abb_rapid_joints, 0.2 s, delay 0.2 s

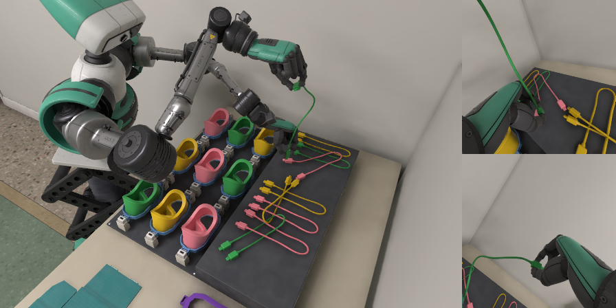R joints 116 46 -68 103 41 -97 63, 612 -224 359, 47 -18 -87, 80 -33 50, 3, tips 16 34 124, 16 60 125, 6 45 63, -10 43 56, -22 42 51. L joints 100 -4 -88 64 45 -77 102, 641 -150 69, 17 -27 -95, -92 -39 -6, 3, tips 15 -33 124, 16 -59 125, 6 -44 68, -10 -40 60, -21 -39 54. Torso joints 179. Base. Camera 437 -883 740, 2 74 -67, 100 -3 0
T_ROB_R: MoveAbsJ [116.4,46.1,-68.4,103.4,41.5,-97.1,63.0], vmax, fine, tool0;
T_ROB_R: g_MoveTo 3.4;
T_ROB_R: Set_thumb [15.7,33.7,124.2];
T_ROB_R: Set_index [16.2,59.7,125.3];
T_ROB_R: Set_middle [6.5,44.7,63.0];
T_ROB_R: Set_ring [-10.3,42.9,55.6];
T_ROB_R: Set_little [-22.3,42.0,50.8];
T_ROB_L: MoveAbsJ [100.0,-4.3,-87.9,64.4,45.4,-77.4,101.6], vmax, fine, tool0;
T_ROB_L: g_MoveTo 3.4;
T_ROB_L: Set_thumb [14.9,-33.1,123.9];
T_ROB_L: Set_index [15.7,-59.0,125.3];
T_ROB_L: Set_middle [6.3,-44.1,67.6];
T_ROB_L: Set_ring [-9.6,-40.2,59.8];
T_ROB_L: Set_little [-21.1,-39.4,54.2];
Set_torso [178.5];
Set_base [0.0,0.0,0.0];

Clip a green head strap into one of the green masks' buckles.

T_ROB_R: MoveAbsJ [116.4,46.1,-68.4,103.5,41.4,-97.1,63.1], vmax, fine, tool0;
T_ROB_R: g_MoveTo 0.3;
T_ROB_R: Set_thumb [17.2,46.5,120.3];
T_ROB_R: Set_index [17.7,48.6,121.6];
T_ROB_R: Set_ring [-10.6,42.3,56.1];
T_ROB_R: Set_little [-21.6,41.6,50.9];
T_ROB_L: MoveAbsJ [101.3,-3.2,-86.3,64.6,46.5,-78.2,99.5], vmax, fine, tool0;
T_ROB_L: g_MoveTo 0.0;
T_ROB_L: Set_thumb [16.0,-46.3,119.7];
T_ROB_L: Set_index [17.5,-46.7,120.7];
T_ROB_L: Set_middle [6.3,-44.1,64.6];
T_ROB_L: Set_ring [-9.6,-41.1,56.8];
T_ROB_L: Set_little [-21.1,-40.4,52.2];
Set_base [0.1,-0.1,0.0];
